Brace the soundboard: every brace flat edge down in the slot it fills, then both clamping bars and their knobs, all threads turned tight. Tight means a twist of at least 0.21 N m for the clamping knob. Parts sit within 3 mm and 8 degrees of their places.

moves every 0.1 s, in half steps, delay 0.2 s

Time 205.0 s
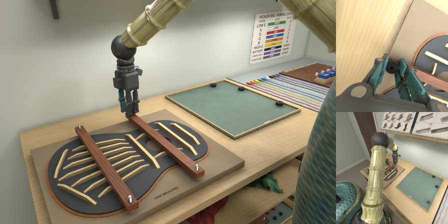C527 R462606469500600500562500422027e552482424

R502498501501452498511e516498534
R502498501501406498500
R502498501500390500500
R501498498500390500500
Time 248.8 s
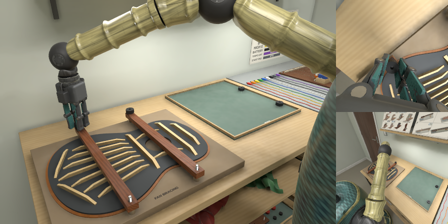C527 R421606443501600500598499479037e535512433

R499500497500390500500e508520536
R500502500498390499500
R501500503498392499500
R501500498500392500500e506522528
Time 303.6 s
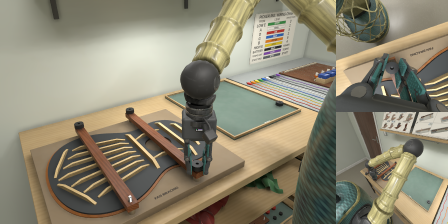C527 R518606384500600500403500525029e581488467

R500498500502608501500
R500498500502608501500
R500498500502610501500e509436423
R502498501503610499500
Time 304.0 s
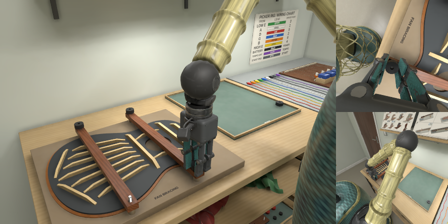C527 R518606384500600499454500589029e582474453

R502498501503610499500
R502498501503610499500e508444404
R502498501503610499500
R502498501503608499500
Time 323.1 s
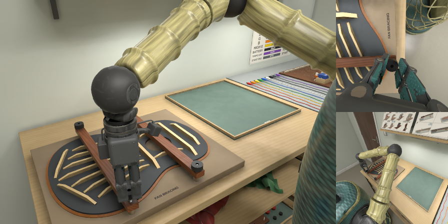C527 R477601357500600500524500403028e546509449

hold
R500502500
hold
hold
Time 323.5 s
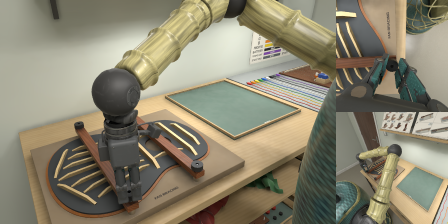C527 R477602357500600500524500403028e546510449

R501504498
R501510498500508500500
R500508500500544500500e501484489
R500502500500584500500e507464479
R498502499502604501500
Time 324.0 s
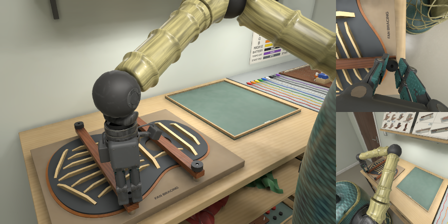C527 R477603357500600500517500401028e546508448

R498502499502608501500e513446462
R500502500502608501500
R500502500502608501500e514444453
R500502500502610501500
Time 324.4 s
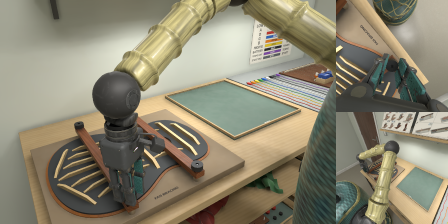C527 R477603357500600500443500418027e548497440

R498502499502610501500
R500502500502610501500e516444436
R500500500502608501500
R499500502502602501500
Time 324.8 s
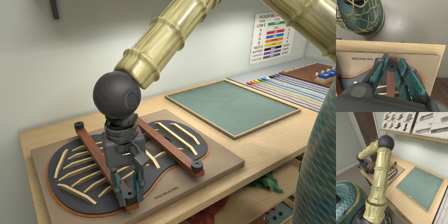C527 R477603357500600499401500488027e552484428

R499500502502596501500e512458434
R499500502503592499500e506478463
R499500502502590501500e500494487
R499500502502590501500e500500500
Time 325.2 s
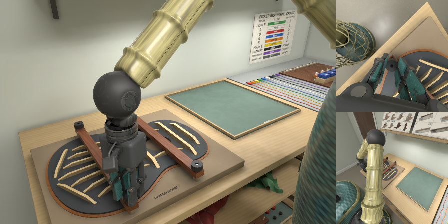C527 R477603357500600499415500553027e555477418

R499500502502592501500e499502502
R500500500502592501500e500500500
R500500500502590501500e498500499
R500500500500590500500e498500499
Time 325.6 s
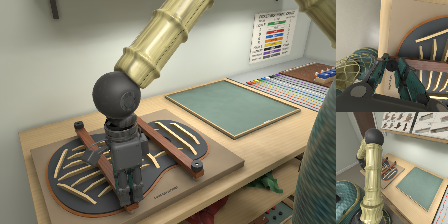C527 R477603357500600500478500597027e555476417

R500500500500592500500e499502502
R500500500502592501500e500496491
R500500500500590500500e501496489
R500500500500590500500e501498494
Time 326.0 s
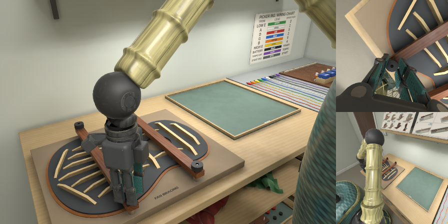C527 R477604357500600500546500589027e555476416

R500500500502592501500e499502502
R500500500500570500500e499500497
R500500500500532500500
hold
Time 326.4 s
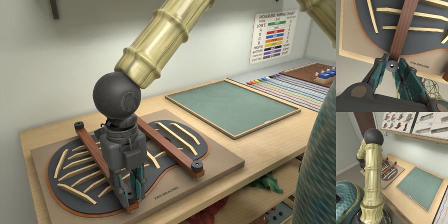C527 R477604357500600500591500541027e555476416

R500500500500502500500
hold
hold
R500500500500452500511e490524540
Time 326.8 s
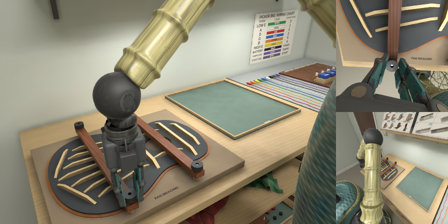C527 R477604357500600500594500533027e555475415

R500500500500406500500
R500502500498392499500e479556577
R500500500498390499500
R500500500500390500500e481562565
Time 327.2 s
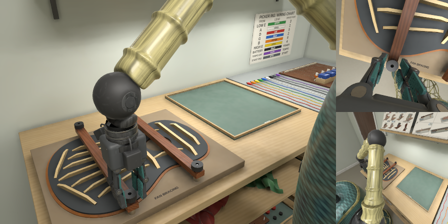C527 R477604357500600500570500571038e552483426

R500500500500392500500
R501502498501392498500e482560551
R501500498501390498500
R500502500500390500500e485558542
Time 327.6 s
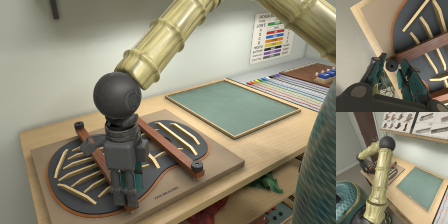C527 R477603357500600500494500600038e549496439

R500500500500392500500e486560540
R500500500500394500500
R500500500500394500500e489550528
R501500498500396500500
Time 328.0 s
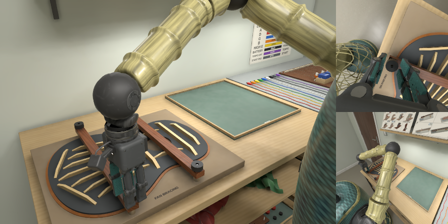C527 R477604357500600500422500563038e546508448

R501502498500396500500e489548521
R501500498500396500500e489550521
R500502500501396498500
R500500500501396498500e492540514
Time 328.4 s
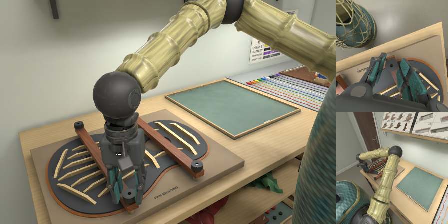C527 R477604357500600500401500487038e543519453

R501500498500396500500e493544517
R500500500500396500500e494540515
R500500500500396500500
R501500498500444500462e495520504
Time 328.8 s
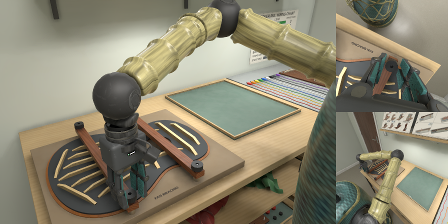C527 R477604357500600500440500420038e542528456

R500500500500528500500
R500500500500586500500e505472491
R498500499500604500500e505466487
R498500499500606500500e506462485
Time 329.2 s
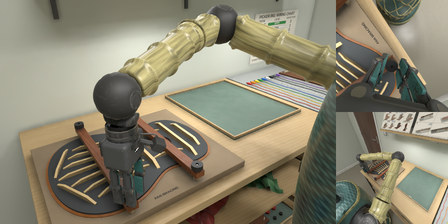C527 R477604357500600500451500413027e542527456

R500500500502604501500e507458483
R500500500502604501500
R500500500500604500500e509454480
R500500500500604500500e509458480
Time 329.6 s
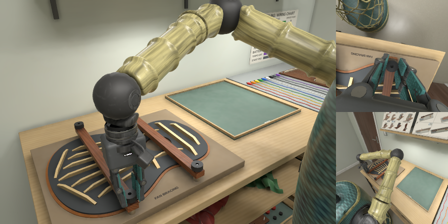C527 R477604357500600500406500465027e543521454

R500500500502604501500e507456474
R500500500502606501500
R500500500502608501500e511448467
R500500500502608501500
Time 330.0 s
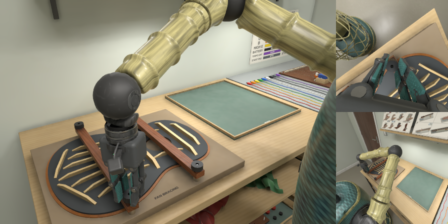C527 R477604357500600500414500551027e546508448

R500500500500608500500e512444461
R500500500502610501500e512444456
R500500500502610501500
R500500500500608500500e516442445
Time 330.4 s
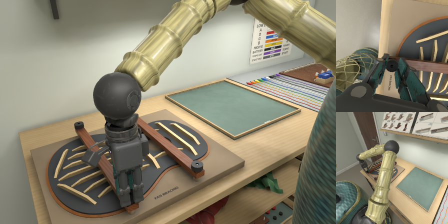C527 R477604357500600499480501598027e548496440

R500500500502608501500e516444440
R500500500503610499500
R500500500503610499500e516444427
R500500500502608501500
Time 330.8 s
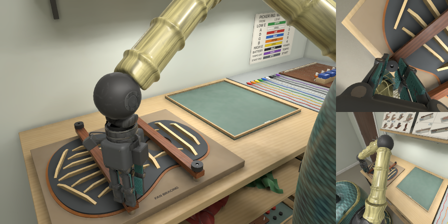C527 R477604357500600499559501581027e552483427

R500500500502602501500e511468449
R500500500503594499500e502492483
R500500500500566500500e499502502
R500500500500530500500
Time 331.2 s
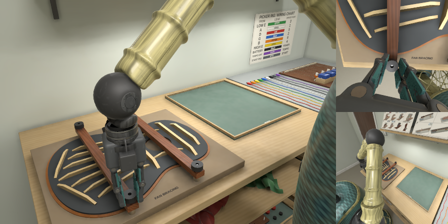C527 R477604357500600500599500514027e555476417

hold
hold
R500500500500452500511e491526538
R500500500500406500500e481548569
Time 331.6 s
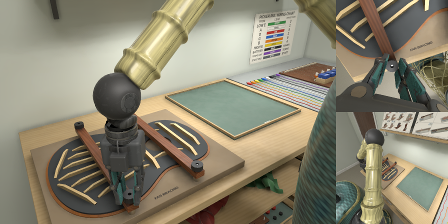C527 R477604357500600500600500492027e555476417

R499500502500392500500e481556574
R500500500500390500500
R501500498501390498500e481560560
R498500499501390498500
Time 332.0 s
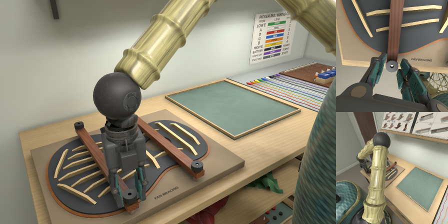C527 R477604357500600500583500555038e551487431

R498502499498392499500e483560552
R501500498498392499500e485562549
R502500501500390500500e487558541
R500500500500390500500e487554534
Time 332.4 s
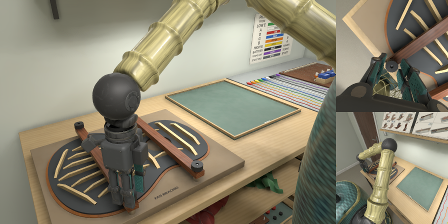C527 R477604357500600500515500599038e547501443

R499500497500394500500e487552529
R501502498500396500500e489550526
R500502500500396500500e490548524
R500500500500396500500e490546519
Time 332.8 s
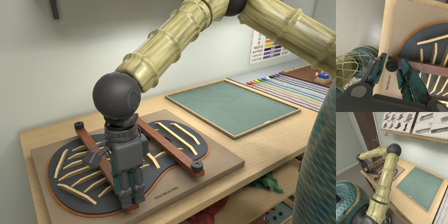C527 R477604357500600500437500578038e545512450

R500500500500396500500e491544518
R501500498500396500500e492542516
R500500500500396500500e491542513
R500500500500396500500
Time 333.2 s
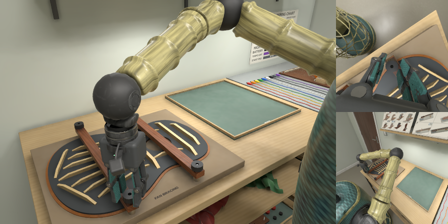C527 R477604357500600500400500510038e543522455

R500500500500396500500e493536510
R501500498500396500500e493540510
R500502500500396500500e494536508
R500500500500396500500e494532506
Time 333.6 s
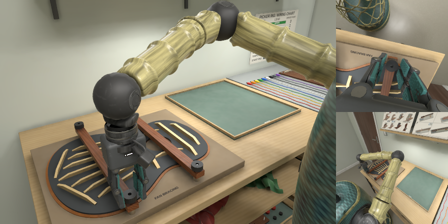C527 R477604357500600500424500435038e541531457

R501498498500436500462
R500500500500518500500e499496497
R500500500500582500500e503478495
R501500498500604500500e504464488
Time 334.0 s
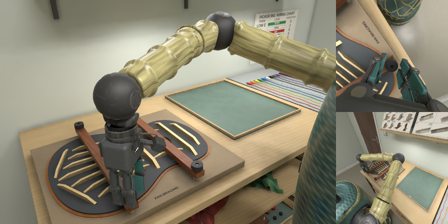C527 R477604357500600500468500405028e541534458

R501500498500604500500e505462487
R501500498502604501500e505464487
R501500498502606501500
R501500498500604500500e506460485
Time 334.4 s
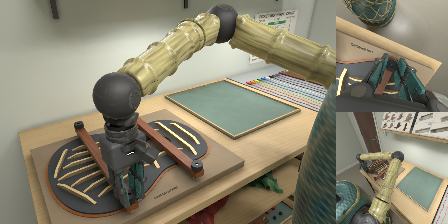C527 R477604357500600500412500453027e542527456

R501500498500604500500e507464488
R500500500500604500500e507460483
R500500500500604500500e507458479
R500500500502604501500e508454477
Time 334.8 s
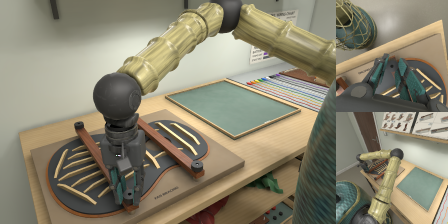C527 R477604357500600500405500531027e544518453

R498500499502604501500
R498500499500606500500e511450472
R500500500502608501500e510452469
R500500500502610501500
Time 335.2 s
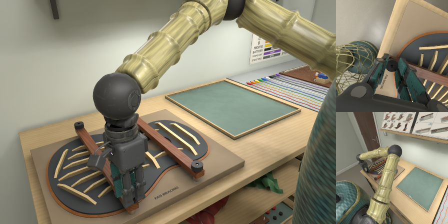C527 R477604357500600500456500590027e546507447

R500500500502610501500e514442457
R500500500502610501500
R500500500502610501500e514444448
R500500500502610501500
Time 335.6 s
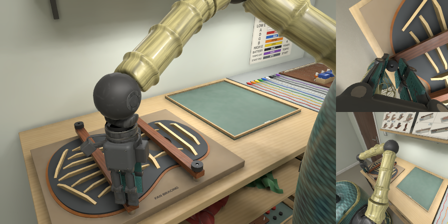C527 R477604357500600499537501593027e549495439

R500500500500610500500e515442438
R500500500503608499500e515444433
R500500500503606499500
R500500500502572501500e512464448
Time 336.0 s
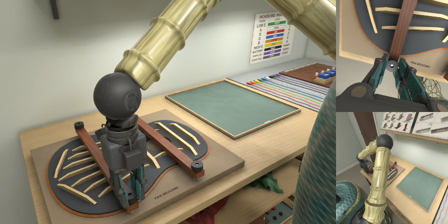C527 R477604357500600499594500534027e552483426

R500500500502528501500
hold
hold
R500500500500452500511
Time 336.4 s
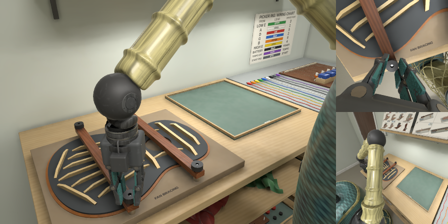C527 R477604357500600500600500492027e554478419

R500500500500406500500e483548561
R499500502500392500500
R500500500500390500500e481560565
R501500498501390498500e481562562
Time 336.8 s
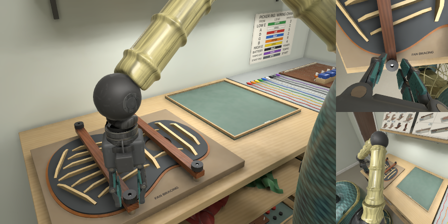C527 R477604357500600500593500536038e551486429

R500502500501390498500e481562553
R499502502500392500500
R501500498500392500500e486558543
R501500498500390500500
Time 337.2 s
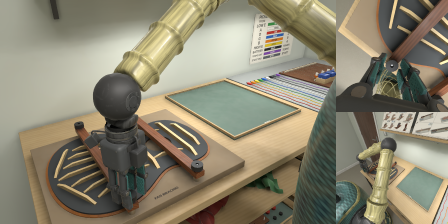C527 R477604357500600500535500594038e548498441

R500502500501390498500e487556534
R500500500501394498500
R501500498500396500500e489550526
R501500498500396500500
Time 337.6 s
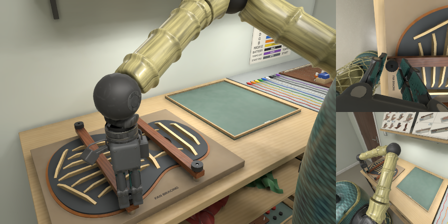C527 R477604357500600500454500589038e545510449

R500500500500396500500e490548519
R498500499500396500500
R500502500499396497500e492542516
R500500500501396498500e490546515
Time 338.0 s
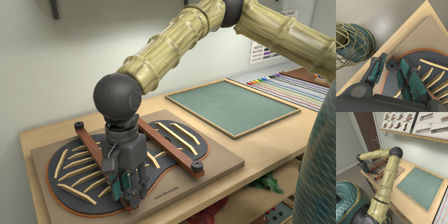C527 R477604357500600500404500529038e543520454

R500500500500396500500
R500500500500396500500e494536511
R501500498500396500500e494538511
R500502500500396500500e494534508
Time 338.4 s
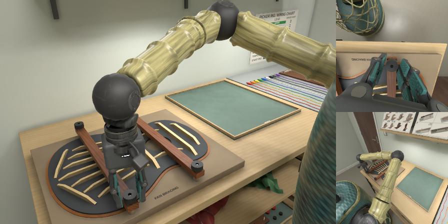C527 R477604357500600500412500452038e541529457

R500500500500396500500e495532509
R501500498500436500462
R501500498500520500500e501494498
R500498500500582500500e504474493
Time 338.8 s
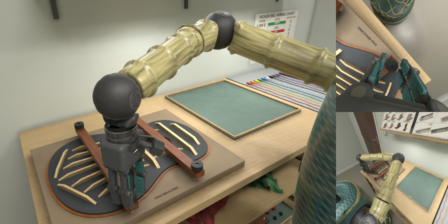C527 R477604357500600500469500405038e540536458

R499498497500602500500e505468491
R501498498500604500500e506464492
R501498498500606500500e506462489
R501498498502604501500e505462487
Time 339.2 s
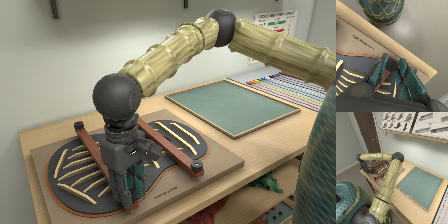C527 R477604357500600500429500429029e541532457

R500498500502604501500
R500498500500604500500e507458483
R500498500500604500500e508462486
R500498500502604501500e508458481
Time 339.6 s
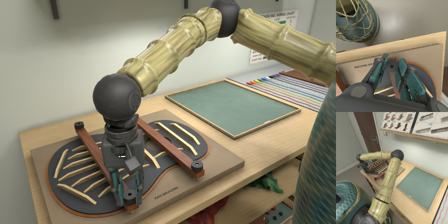C527 R477604357500600500401500512029e543521454

R500498500502606501500e508454477
R500498500502606501500
R500500500502604501500e509448471
R500500500502604501500e509452471
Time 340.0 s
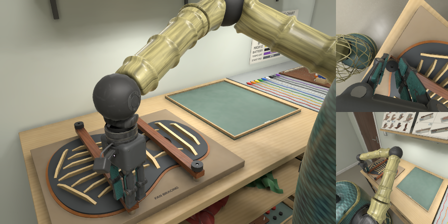C527 R477604357500600499439501579029e545511449

R500500500502606501500e510448464
R500500500502608501500e513444459
R500500500502608501500e513442455
R500500500502608501500e514442448
